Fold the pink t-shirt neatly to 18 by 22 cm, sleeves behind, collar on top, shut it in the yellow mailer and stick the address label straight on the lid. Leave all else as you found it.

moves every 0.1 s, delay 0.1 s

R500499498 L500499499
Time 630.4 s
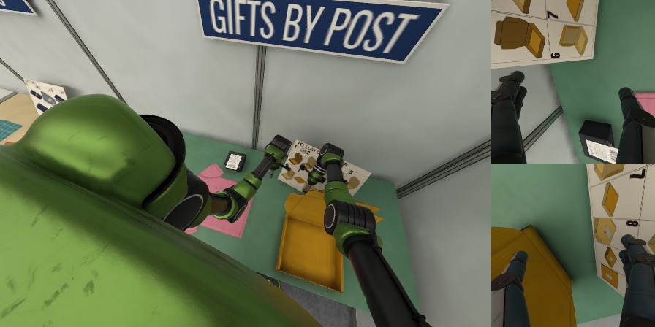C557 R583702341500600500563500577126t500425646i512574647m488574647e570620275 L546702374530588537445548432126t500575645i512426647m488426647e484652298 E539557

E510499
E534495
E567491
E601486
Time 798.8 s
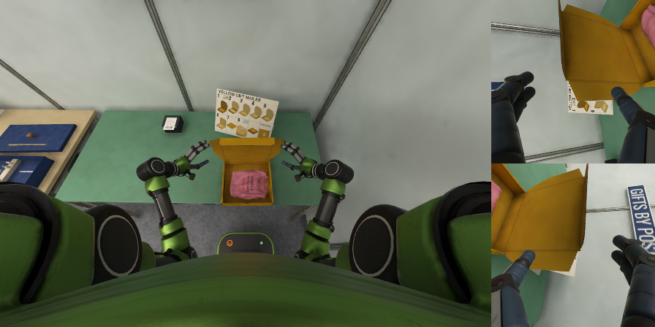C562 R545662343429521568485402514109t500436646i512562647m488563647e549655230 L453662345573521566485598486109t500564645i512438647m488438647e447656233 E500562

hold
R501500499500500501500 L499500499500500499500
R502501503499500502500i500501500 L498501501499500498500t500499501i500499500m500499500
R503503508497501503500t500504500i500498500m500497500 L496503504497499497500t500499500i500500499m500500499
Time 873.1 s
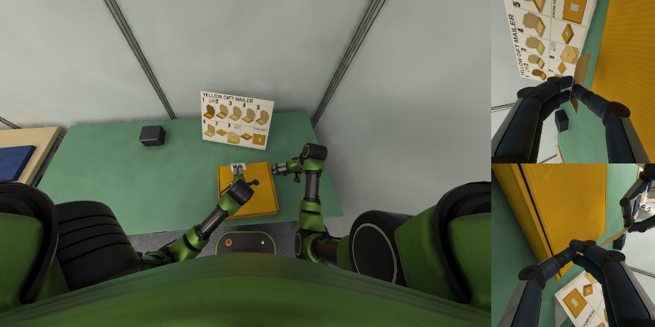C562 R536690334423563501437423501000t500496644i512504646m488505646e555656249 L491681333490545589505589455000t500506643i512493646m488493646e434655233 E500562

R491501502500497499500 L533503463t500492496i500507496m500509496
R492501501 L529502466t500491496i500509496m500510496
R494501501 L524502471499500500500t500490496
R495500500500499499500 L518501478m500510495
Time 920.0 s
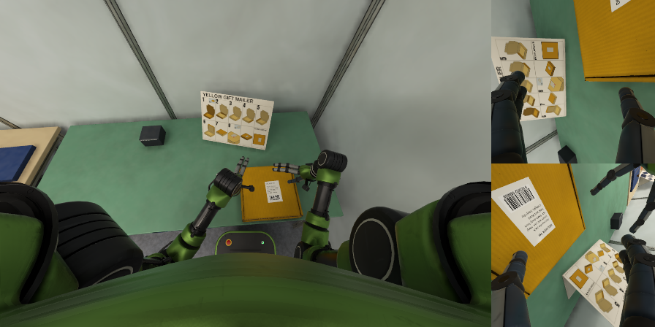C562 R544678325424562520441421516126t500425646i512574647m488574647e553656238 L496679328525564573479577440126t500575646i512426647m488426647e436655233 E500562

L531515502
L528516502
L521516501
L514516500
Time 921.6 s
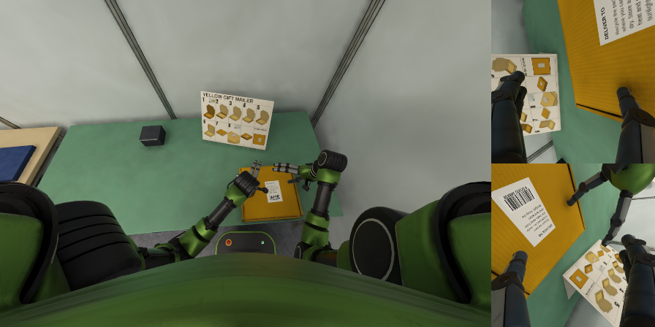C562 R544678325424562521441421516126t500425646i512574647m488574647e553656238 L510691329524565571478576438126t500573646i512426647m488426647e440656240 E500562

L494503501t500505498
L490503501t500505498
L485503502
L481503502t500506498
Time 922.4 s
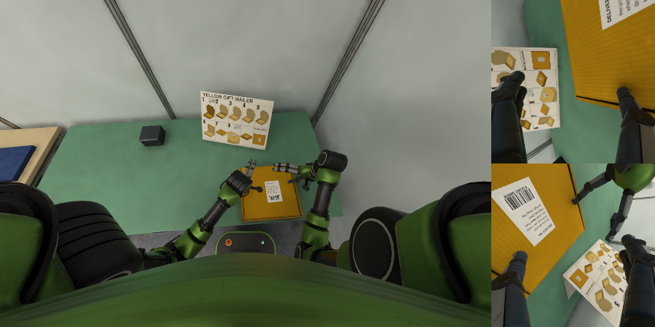C562 R544678325424561521441421516126t500425646i512574647m488574647e553656238 L503690330525565572480576438126t500573647i512426647m488426647e438656237 E500562

L475503502
L475503502t500508496
L475503501t500508496
L475503502
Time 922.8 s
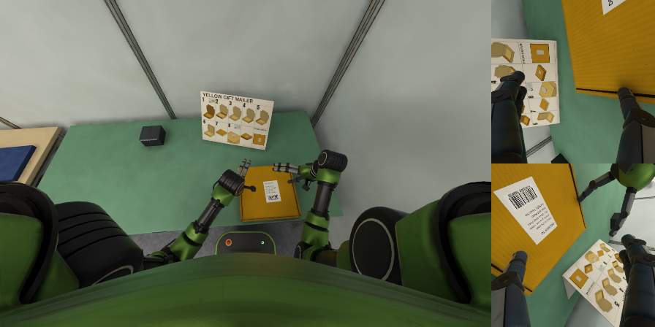C562 R544678325424561521441421516126t500425646i512574647m488574647e552656238 L496690331525565572480576438126t500574646i512426647m488426647e436655233 E500562

L475503502t500508497
L475503502t500508497
L475504501
L475504502t500508496
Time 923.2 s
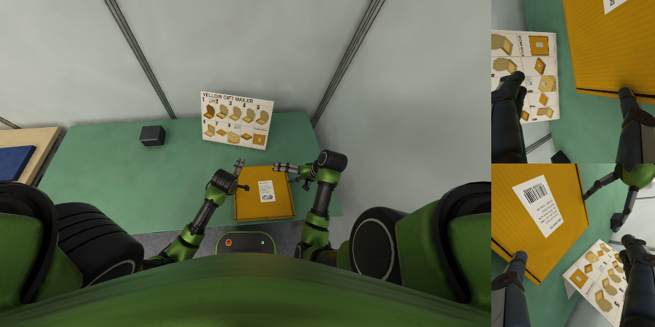C562 R544678325424561521441421516126t500425646i512574647m488574647e552656238 L489690332525565572480576438126t500575646i512426647m488426647e435655230 E500562

L475504502
L475504502
L475504501
L477504501
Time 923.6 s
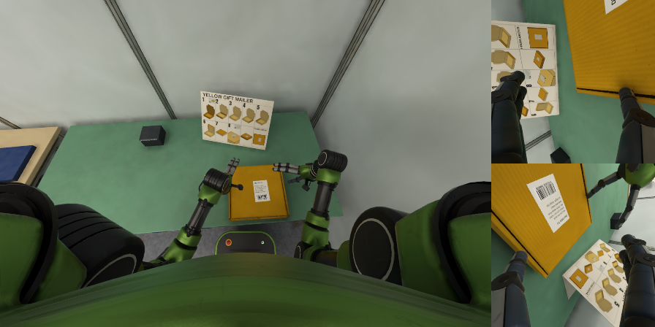C562 R544678325424561521441421516126t500425646i512574647m488574647e552656238 L482690333525565572480576438126t500575645i512426647m488426647e436654227 E500562

L480504501
L483504501
L486504501
L490504500
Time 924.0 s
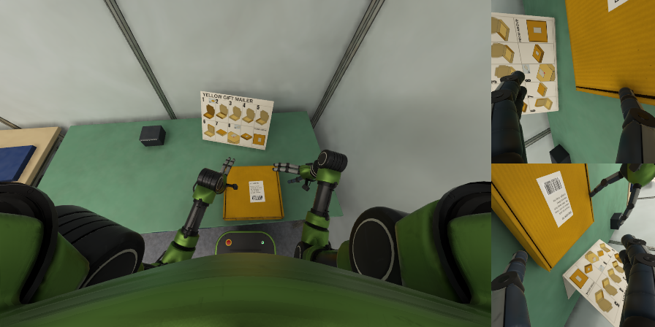C562 R544678325424561521441421516126t500425646i512574647m488574647e552656238 L477690333525565572480576438126t500575645i512426647m488426647e436654225 E500562

L493504500
L495504500
hold
Lt500507497
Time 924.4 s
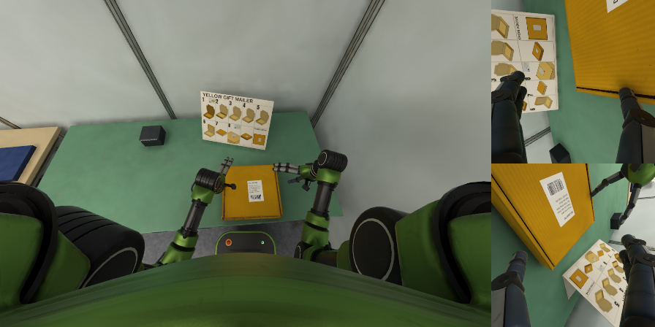C562 R544678325424561521441421516126t500425646i512574647m488574647e552656238 L475690333525565572480576438126t500575645i512426647m488426647e437654224 E500562

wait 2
R499501499 L497503499
R499503498 L497502499t500506496
R500507496 L497499499
R501510494 L498496499
R501514491500499500500 L499491499
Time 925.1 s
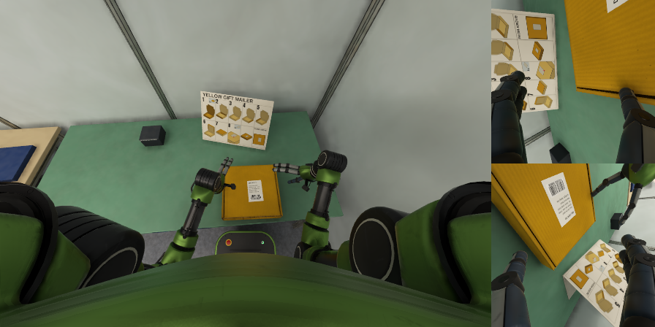C562 R544678325424561520441421516126t500425646i512574647m488574647e552656238 L475690333525565572480576438126t500576645i512426647m488426647e437654224 E500562

R501516490 L500488499
R501518489 L500485499t500498502
R500518490500499500500 L499484499501501500500t500495503
R500518490500499500500 L496485498t500495503
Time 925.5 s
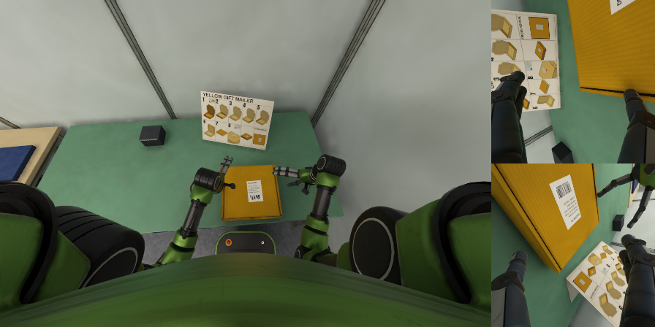C562 R545683322424561520441421515126t500425646i512574647m488574647e552656234 L475687333525565572479576439126t500581642i512426647m488426647e437654224 E500562

R499518491500498500500 L492485497501502500500
R498517491 L486485495501502500500t500498501
R497517491 L479485493501503500500
R496516491500499499500 L472485491502503499500
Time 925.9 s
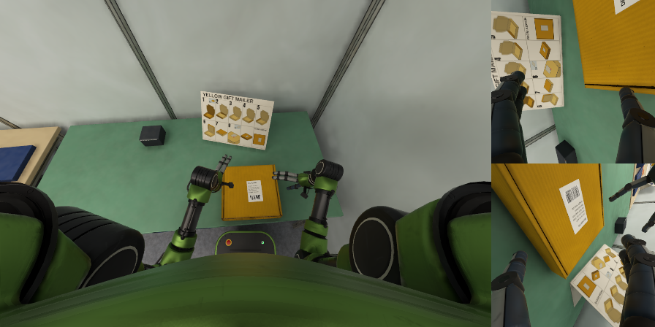C562 R545689320423561518441421515126t500425646i512574647m488574647e550655231 L473683333526564572478577440126t500576645i512426647m488426647e437654223 E500562

R495516492 L466486489
R493515494 L460486487502502500500
R491515495 L457486486501502500500
R489513497 L457487486501502500500
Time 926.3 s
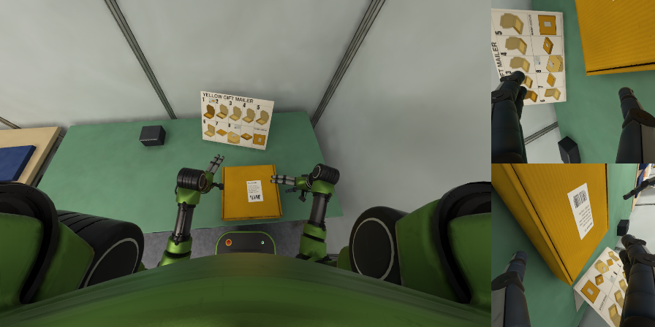C562 R543694318423562518440421514126t500425646i512574647m488574647e550655229 L464678330529563572477578442126t500575646i512426647m488426647e440653218 E500562

R489511498 L461489488
R491508499 L469491490501501500500
R493506499 L478494493
R494503499 L487496496
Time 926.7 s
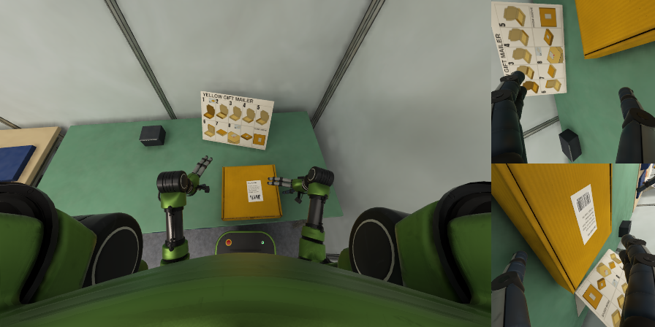C562 R540698317423562518440421514126t500425646i512574647m488574647e550655227 L451675326531562572476579443126t500575646i512426647m488426647e446652214 E500562

R494501500
R492500501 L497500499
R490500502 L499500499
R487500503
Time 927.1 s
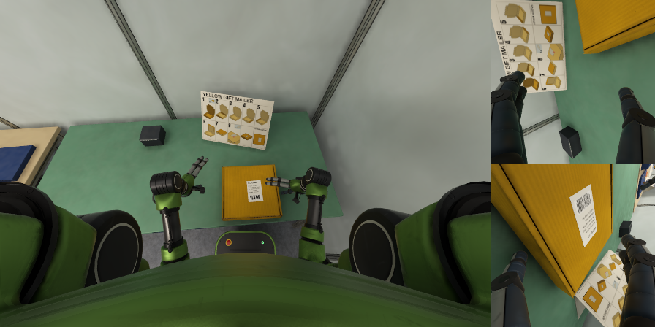C562 R538698317424562518440422514126t500425646i512574647m488574647e550655226 L448674326531562573476579443126t500575646i512426647m488426647e448651214 E500562

R485500504
R485499504
R484499504
R484499504t500501500
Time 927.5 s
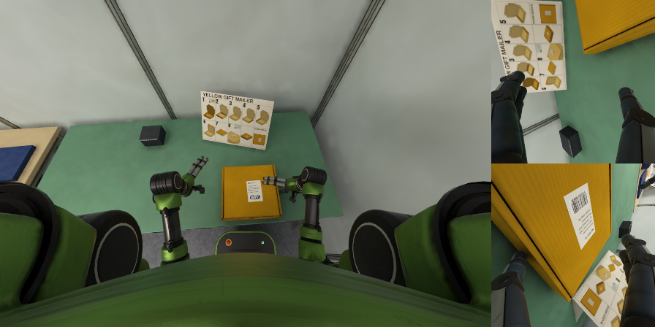C562 R534698318424562518440422514126t500424645i512574647m488574647e551655226 L448674326530562573476579443126t500575646i512426647m488426647e448651214 E500562

R484500504
R484500504
R485500503
R488499502t500501501
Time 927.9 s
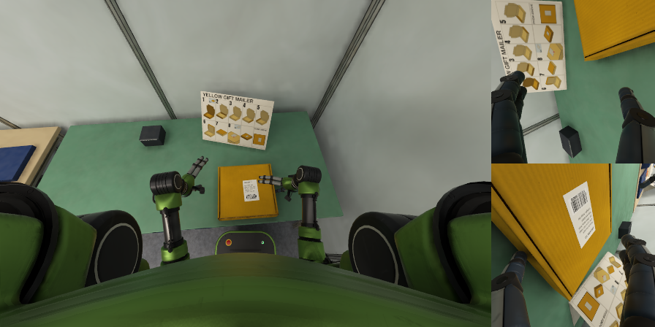C562 R529698320424562518440422514126t500424645i512574647m488574647e553655227 L448674326530562573476579443126t500575646i512426647m488426647e448651214 E500562

R492499502
R495499501t500502501
hold
hold
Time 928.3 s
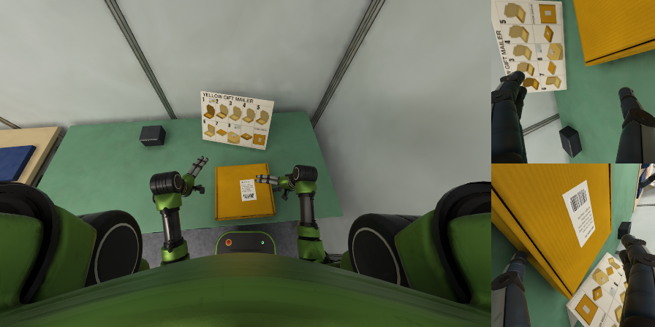C562 R526698321424562518440422514126t500424646i512574647m488574647e553655227 L448674326530562573476579443126t500575646i512426647m488426647e448651214 E500562

hold
R501500499t500501500
R503500499
R506499499
R509498499t500499500
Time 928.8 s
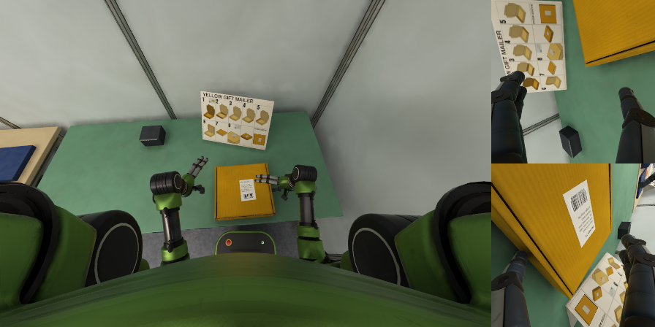C562 R526698321424562518440422514126t500426646i512574647m488574647e553655228 L448674326530562573476579443126t500575646i512426647m488426647e448651214 E500562

R512497499
R515496499
R517494500
R518493500
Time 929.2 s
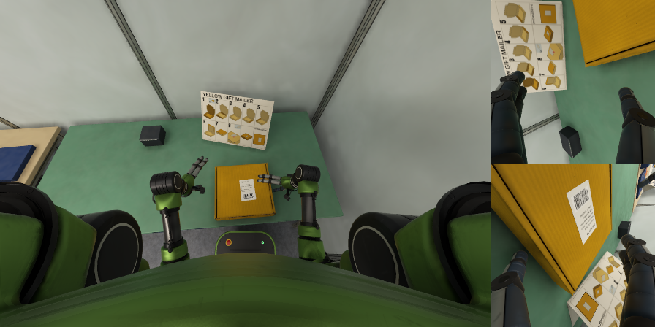C562 R529698321423562518440421514126t500425646i512574647m488574647e553655228 L448674326530562573476579443126t500575646i512426647m488426647e448651214 E500562

R519492501501501501500
R519491502501502501500
R519489502501503502500
R519487503500503502500
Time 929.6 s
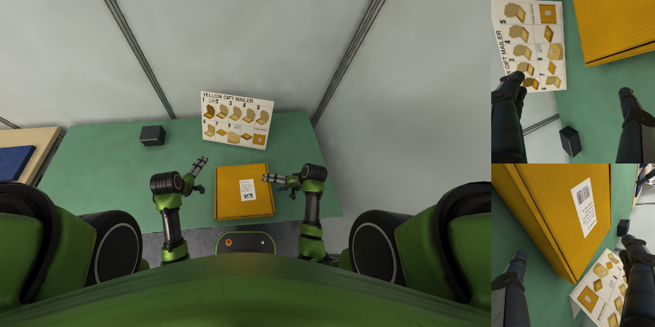C562 R535696321423561519440421514126t500425646i512574647m488574647e552655229 L448674326530562573476579443126t500575646i512426647m488426647e448651214 E500562

R520486503500503502500
R520484504500503501500
R520483504501504501500
R520481505501504501500
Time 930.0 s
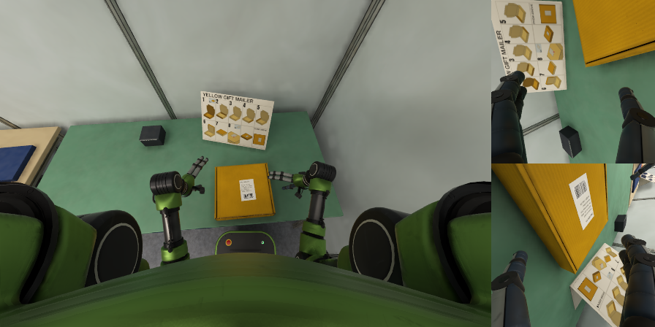C562 R541692322423560521443420516126t500425646i512574647m488574647e551655231 L448674326530562573476579443126t500575646i512426647m488426647e448651214 E500562

R520480505
R519479506500503502500
R517480506
R515482505500502501500
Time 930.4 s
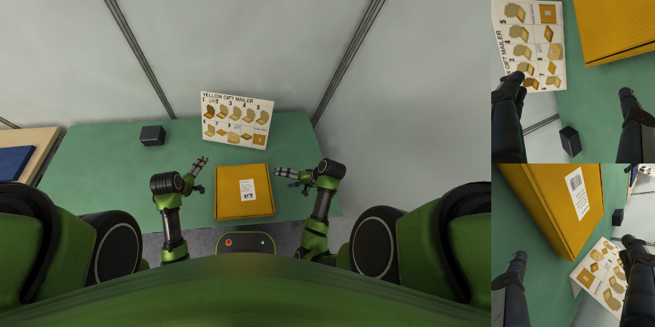C562 R547686324423559525444419517126t500425646i512574647m488574647e551656234 L448674326530562573476579443126t500575646i512426647m488426647e448651214 E500562

R512486504500502501500
R508489502
hold
hold
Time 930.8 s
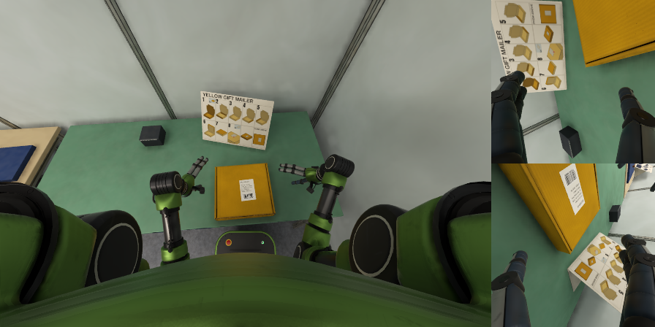C562 R551681326423558526446418519126t500425646i512574647m488574647e552656238 L448674325530562573476579443126t500575646i512426647m488426647e448651214 E500562

hold
hold
hold
hold
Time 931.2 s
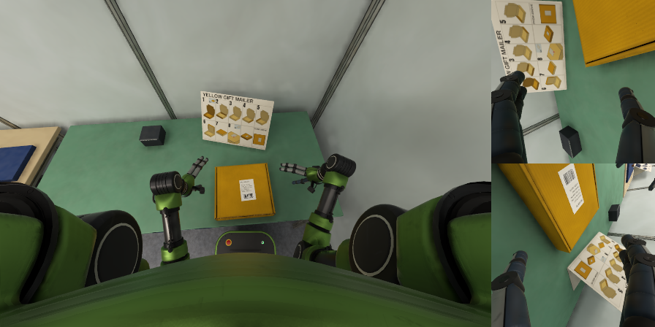C562 R552680326423557527446418519126t500425646i512574647m488574647e552656238 L448674326530562573476579443126t500575646i512426647m488426647e448651214 E500562

hold
hold
hold
hold
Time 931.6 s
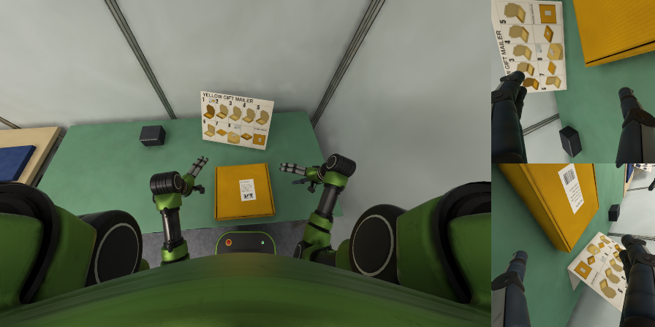C562 R552680326423557527446418519126t500425646i512574647m488574647e552656238 L448674326530562573476579443126t500575646i512426647m488426647e448651214 E500562

hold
hold
hold
hold
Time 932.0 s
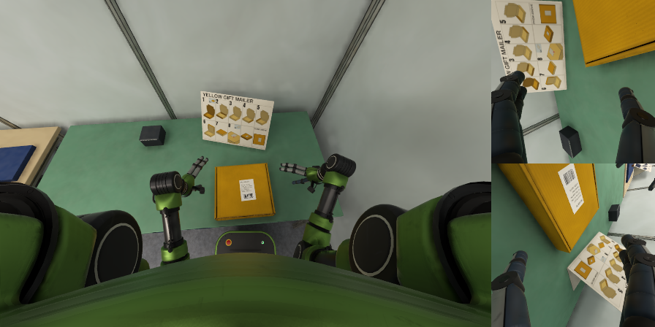C562 R552680326423557527446418519126t500425646i512574647m488574647e552656238 L448674326530562573476579443126t500575646i512426647m488426647e448651214 E500562

done
